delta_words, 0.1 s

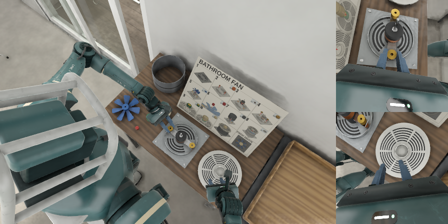R 163 966 86, -5 89 46, 100 0 9, 37. L -28 1001 336, 47 76 -45, -70 0 -72, 25. Base. Camera 1051, -3 92 38, 100 4 0

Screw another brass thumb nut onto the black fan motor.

R right 0 L down 3 away 1 cw 10 close 25 B500500500
